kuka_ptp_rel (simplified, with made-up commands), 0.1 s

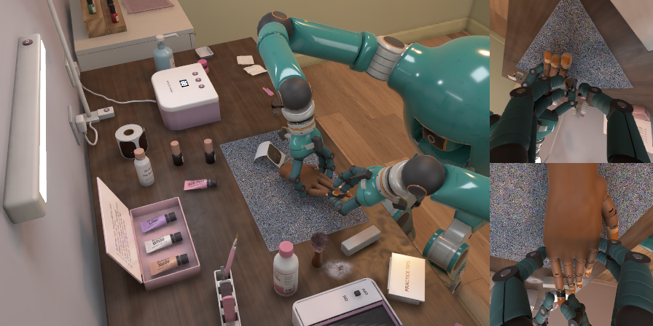R joints 142 73 -91 105 -62 74 54, 521 -108 46, -3 27 -96, -99 -11 0, 69, tips 0 -44 145, 12 41 146, -12 44 146. L joints 125 67 -69 105 -64 54 90, 538 -18 89, 5 -71 -70, 90 34 -28, 21, tips 0 20 145, 12 -19 147, -12 -18 146. Torso joints 212. Camera 1111 417 818, -44 -60 -67, -77 63 -5

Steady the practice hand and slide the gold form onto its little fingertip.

R: GRIP(54.2)
L: PTP_REL {A1 -0.06, A2 0.94, A3 0.51, A4 0.27, A5 0.70, A6 0.60, A7 -0.48}
L: GRIP(21.4)
